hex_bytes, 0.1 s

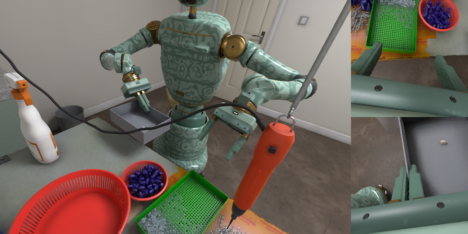R -78 343 594, 55 70 -46, -65 0 -76, 3. L 145 312 363, -54 70 -47, -65 0 76, 88. Camera 1177, 5 53 85, 99 -10 0

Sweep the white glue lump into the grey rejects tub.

7AE9147B87CE7FD842FFF80080080080080080033D
